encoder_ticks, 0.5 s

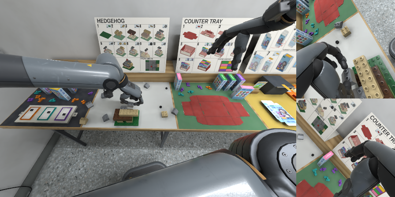R joints 94 135 -73 119 -68 71 -173, 400 -377 306, 0 0 -100, 100 1 0, 96, tips 17 -13 122, 29 106 123, 6 107 125, -18 107 121. L joints 104 57 -94 126 103 -49 -10, 436 -6 91, 7 27 -96, 5 96 27, 14, tips 17 -25 108, 26 -66 110, 6 -45 63, -14 -42 57. Torso joints 528. Head -14 51. Camera 124 -19 497, 61 -15 -77, -24 -97 0
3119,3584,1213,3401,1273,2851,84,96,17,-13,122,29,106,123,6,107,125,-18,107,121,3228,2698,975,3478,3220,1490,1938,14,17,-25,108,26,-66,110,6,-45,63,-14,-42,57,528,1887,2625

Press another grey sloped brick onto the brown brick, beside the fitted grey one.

3119,3584,1214,3401,1273,2851,84,96,17,-13,122,29,106,124,6,107,125,-18,107,121,3198,2694,964,3475,3208,1503,1910,0,19,-36,104,25,-54,104,6,-45,63,-14,-42,57,528,1888,2624
